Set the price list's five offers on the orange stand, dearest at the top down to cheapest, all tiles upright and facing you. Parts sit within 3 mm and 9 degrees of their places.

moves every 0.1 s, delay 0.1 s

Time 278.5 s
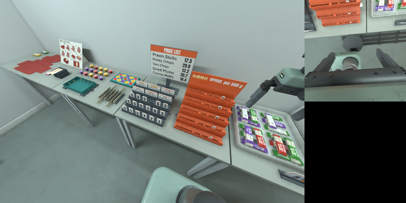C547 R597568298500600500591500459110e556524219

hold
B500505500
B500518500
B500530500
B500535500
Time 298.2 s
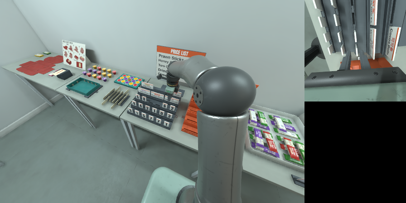C547 R527631372502600504541496591022e534538288

R448515501499500501500e476511508
R448514500
R449515501
R448515501499500501500
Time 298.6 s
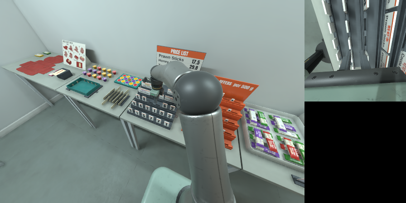C547 R504637372501600502541497591022e524543291

R448515501
R449516501
R449517501
R450518501499500500500
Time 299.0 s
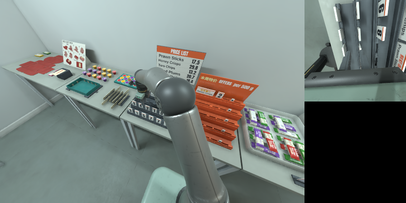C547 R481644373501600501541499591022e513552296

R452519501
R460520501500500501500
R470520500
R484517500
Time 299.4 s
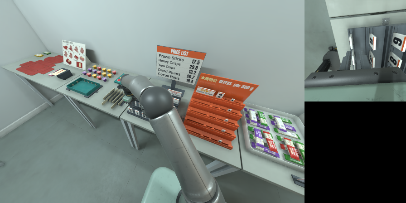C547 R462653373501600500541500591022e504562300

R495514500
hold
R501502500
R500500500
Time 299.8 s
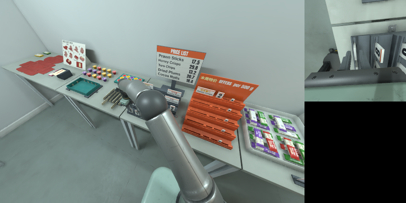C547 R460657373500600500541500591022e503564301

Re497501499
hold
hold
hold
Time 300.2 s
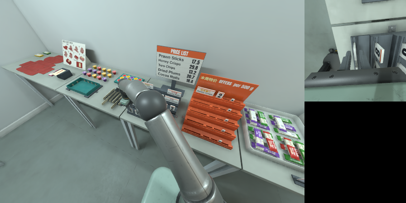C547 R460657373500600500541500591022e502564301

hold
R500500500500500500478
hold
hold
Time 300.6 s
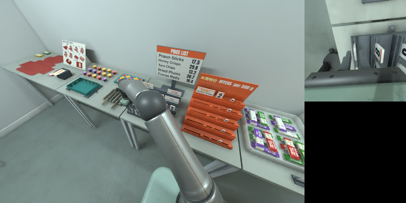C547 R460657373500600500541500591005e502564301

hold
R500498500
R500489500
R501478500
